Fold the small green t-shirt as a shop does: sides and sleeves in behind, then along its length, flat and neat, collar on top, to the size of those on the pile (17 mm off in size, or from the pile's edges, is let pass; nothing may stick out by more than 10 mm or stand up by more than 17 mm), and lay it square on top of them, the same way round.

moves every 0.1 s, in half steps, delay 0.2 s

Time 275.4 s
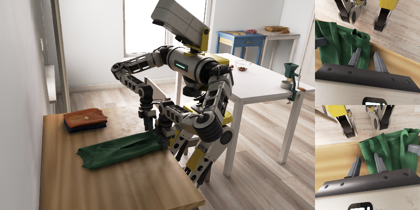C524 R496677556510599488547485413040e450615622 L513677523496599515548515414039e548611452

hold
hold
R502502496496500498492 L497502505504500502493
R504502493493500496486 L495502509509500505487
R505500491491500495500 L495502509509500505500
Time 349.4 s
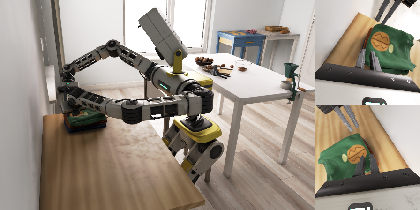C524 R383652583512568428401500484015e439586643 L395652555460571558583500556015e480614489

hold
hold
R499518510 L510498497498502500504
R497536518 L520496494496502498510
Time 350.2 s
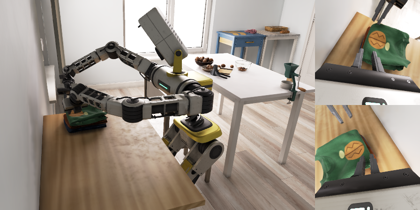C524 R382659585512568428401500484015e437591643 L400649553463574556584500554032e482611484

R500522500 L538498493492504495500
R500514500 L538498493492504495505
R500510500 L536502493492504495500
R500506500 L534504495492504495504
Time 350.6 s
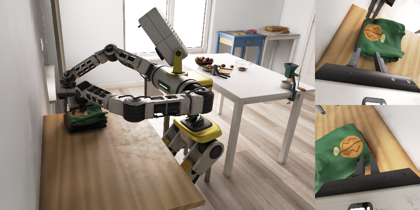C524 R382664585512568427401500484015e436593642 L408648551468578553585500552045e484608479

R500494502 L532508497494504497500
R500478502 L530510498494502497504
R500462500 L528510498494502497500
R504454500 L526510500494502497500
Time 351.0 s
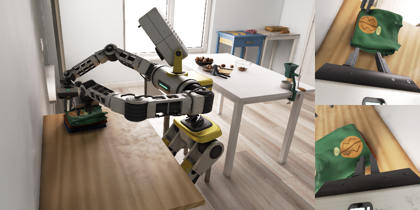C524 R382662585512568428401500484015e437592643 L415650550471582549586500550053e485606475

R524464502 L520510500496502496500
R545480504 L516508501496502496500
R552494504e535482537 L510506499
R548504504 L504502500500500500503
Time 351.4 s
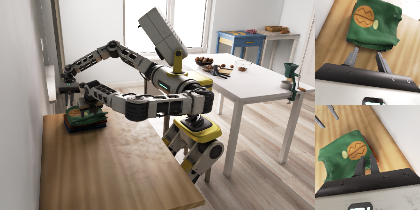C524 R387654586512568428401500484015e442587648 L420652550474585546587500549053e486605474

R528524502 L500502500500500500500
R508540501
R500542500
R500530500
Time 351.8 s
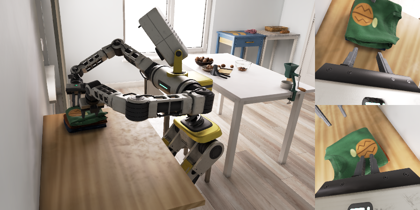C524 R393659586512568428401500484015e445588652 L421652551474585546587500549056e486605474

R500520500
R500514500 L500500500
hold
R500502500
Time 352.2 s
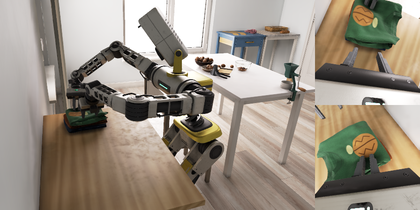C524 R393664586512568427401500484015e443590652 L421652551474585546587500549056e486605474

R500490500
R500476500
R500462500
R500456504
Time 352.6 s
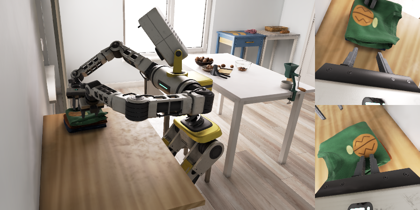C524 R393661586512568428401500484015e444589652 L421652551474585546587500549056e486605474

R506456522
R509462541
R509472555
R505484558e526502526
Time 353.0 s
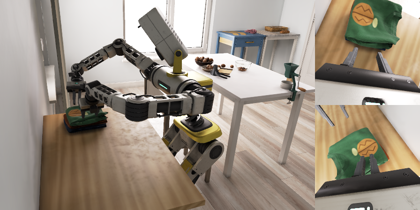C524 R394652591512568428401500484015e449586656 L421652550474585546587500549056e486605474

R503494538
hold
hold
hold
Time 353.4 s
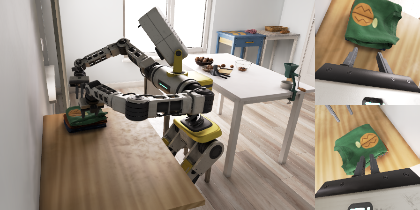C524 R395650599512568428401500484015e453587660 L421652550474585546587500549056e486605474

R503502510504496502503 L500502500
R504504520506492502508 L500506500500500500497
R504506524508490503500 L500510500
R506510526508488503506 L502512502
R508512525510486503500 L502512502
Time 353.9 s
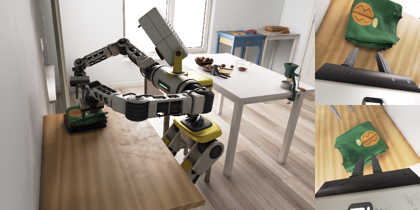C524 R395650602514570430402500480023e453586660 L421653550474585546587500549053e486605474

R508514525510484503507 L500514500
R508516525512484503500 L498516500
R508518523512484505508 L498516502500500500497
R508520519512482505500 L500518502
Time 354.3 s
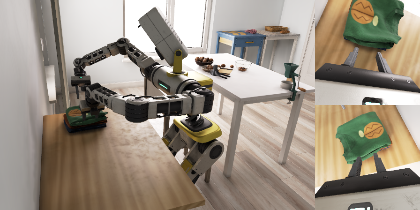C524 R397653608519576438405499469036e452586659 L421656551474585546587500549053e486607474

R507522515512482505507 L500520502
R507524511512482505500 L500522502
R509526507512484503500 L498524504
R508534501508490501500 L498528504
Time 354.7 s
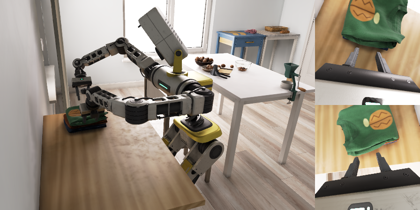C524 R399658612524582448410499457051e450585656 L421660551474585546587500549050e486609475

R506542498 L498530504
R506540496 L497528506
R507532491 L497524508
R507518489 L495514508
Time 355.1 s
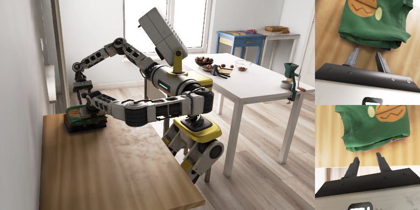C524 R400666612526585454413500451051e448587655 L420667552474585546587500549050e485612476

R507506487 L493504511
R507500487 L493498515
R507498487 L491496517
R507496487 L491496515
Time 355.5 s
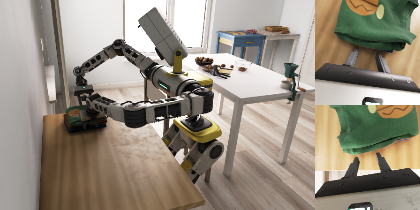C524 R402669610526585454413500451051e447587655 L419669554474585546587500549050e484614479

R507496487 L493498515
R507496489e502490496 L493498513
R505496490 L493496511
R503496490 L495494510
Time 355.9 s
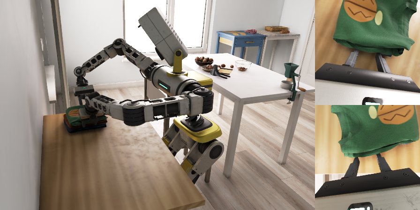C524 R404668607526585454413500451051e448586654 L417669558474585546587500549050e482614482

R503496492 L495494508
R503496494 L495496506
R504496496 L497498506
L498498504
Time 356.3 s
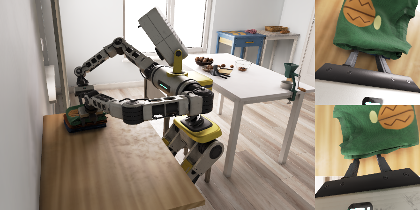C524 R404668605526585454413500451051e448585654 L416667560474585546587500549050e481613484

hold
L500500500
hold
hold
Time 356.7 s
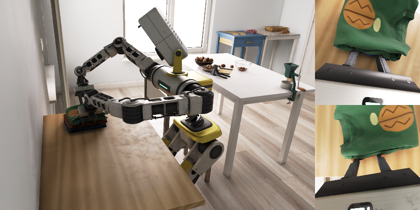C524 R405667605526585454413500451051e448584654 L416667560474585546587500549050e481613485

R498502504 L502504496
R495506510 L505506490
R491506515 L509506485
R489504517 L511506483
R490502519 L510504481
R490500519 L512500479
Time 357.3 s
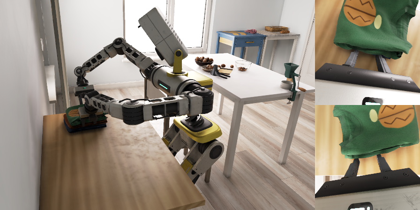C524 R403668607526585454413500451051e448586654 L417668558474585546587500549050e483614482

R488494519 L512494477
R486488519 L512488477e508482477
R487482513e500496498 L509480483e509482481
R491476507e500486496 L507476489e507486487
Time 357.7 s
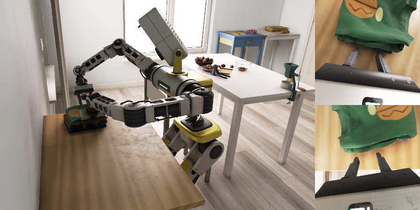C524 R401667611526585454413500451051e448587655 L420668553474585546587500549050e485612476

R490470503 L503470492
R492468503 L502464496
R492464499 L502462498
R494466498 L502468498
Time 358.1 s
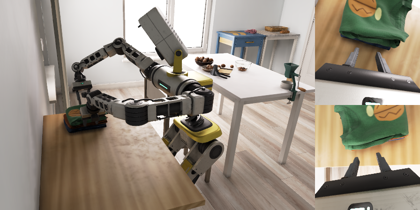C524 R399662613526585454413500451051e448584654 L421662551474585546587500549050e486608474

R496480498 L500480500
L500494500
hold
hold
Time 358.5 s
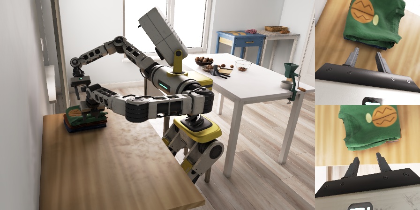C524 R397656613526585454413500451051e448583654 L421656551474585546587500549050e486606474

R506496503496498504497 L508496503498504506497
R513492507491494509500 L517492509497510512495
R519488509489492509500 L523488512497512516500
R521488508487492509494 L525490514497514518497
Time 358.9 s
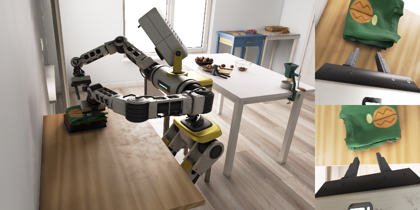C524 R399655613524584451414496450048e451584657 L423655551472584546589505546045e487605473

R521488508485490511500 L527488516498514520500
R523488508485490513497 L528488520496516522496
R525490510485490513500e536510529 L528490522496518524500
R527492510483488513496e536500523 L530492524496518524497
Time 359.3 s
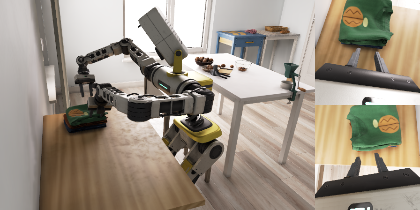C524 R403652615520580444418482445039e459588665 L429653555464580548591520535038e489602469

R529494510481488516500 L530494526494518527500
R529496510482488520500 L530496528490516527500
R531498510482488522500 L533498531486512527500
R533502507484488525497 L533500537484510527497
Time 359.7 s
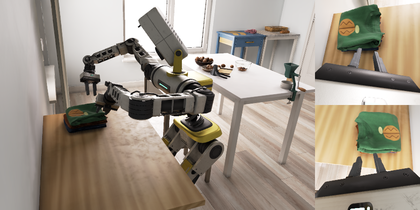C524 R410651617516574435427465442035e467586669 L435651561455575549589540521035e490600469

R535504507484490527500 L531500542482510528500
R535504505484490527500 L530500544482508528500
R532504501484490527500 L524500542482508530500e478488552
R530504500484490527500 L517500541480508528497
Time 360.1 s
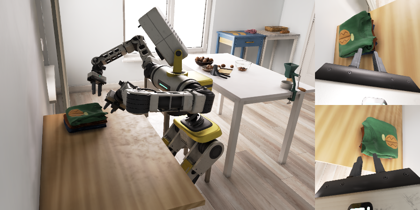C524 R417652619507568427441444442032e477583672 L443651570443570543580560509032e486598476

R524506498486490527500e538518517 L511500537482506524500
R518506497488492525497e536530519 L505502534486504521500
R515508493492494525500e542544523 L499506532488502519500
R515510493494496523500e548560524 L498508530487500517500
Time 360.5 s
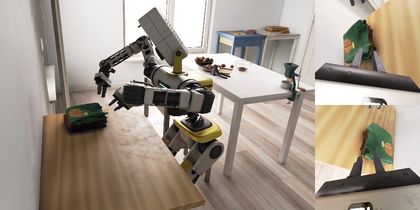C524 R422653618499560420458427446029e485586676 L445651578432563537567574496029e482595488

R513512493494496521500e544568521 L498512528487500515500
R511514491494496521500e543572517 L496514526487500513497
R509512489494496521500e537568511 L494512525489500513500
R507510491493496519497e533566507 L496512522491500513500
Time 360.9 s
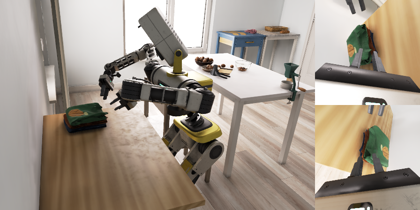C524 R425656616491555417473419449029e495600680 L445654584425558532558581488026e479596500

R505510492495498514500e528560502 L496512520493500511500e494528531
R503510492497498512500e524552500 L495512516493500509500e493546515
R502506494e512532499 L497506508e497530508
R500500498498500502500e504510500 Le498508504
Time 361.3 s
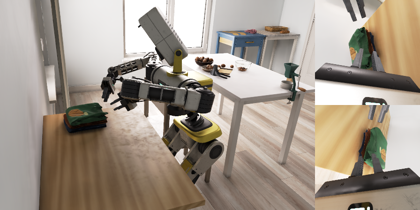C524 R427658614487551415484414451026e501613681 L444656589420553528551585483026e478601507

hold
L500500500500500500500
R502500500 L502500500
R509502491 L507500491500502500500
R518502480498498502500 L512500481500504502500
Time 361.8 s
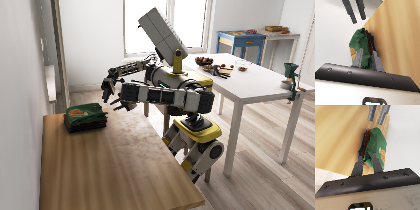C524 R427658614486550414485413452026e502615681 L443656589420553528550585483026e478602507

R524502472496498502500e518512499 L514500473500506502500
R525504468494498502503e520516498 L514500471500508502500
R525504464494498504500e514516497 L514500469502508502500
R523506462494498504500e510514497 L513500467502508502500
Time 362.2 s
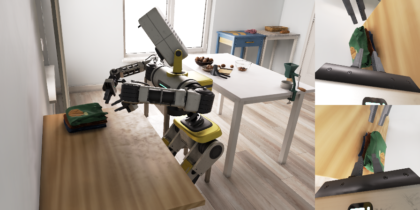C524 R431659609487548413487412454026e505616680 L446656585420552531549585481026e478601501

R521508458e508518497 L511500467500508502500
R518508454496500502500e502522496 L507502467500506502500
R512508451e490514499 L501504464
R506510449e474502502 L495504464
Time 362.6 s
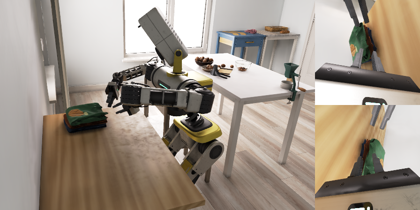C524 R436660600486544411490410457029e507620680 L449656578422550536546586479026e480600492

R502508454e466500501 L492504471
R501506460 L490504477
R497506466 L491502483
R494504470 L493502489
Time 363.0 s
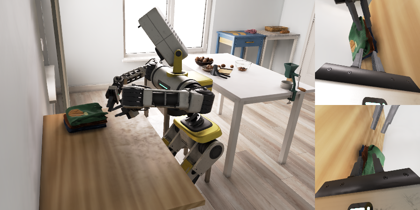C524 R437662590486544411490410458029e501621680 L448657570422550536546586479026e482599485

R492502475 L496502494
R494502478 L496502498
R497500482
R497500484 L500500498
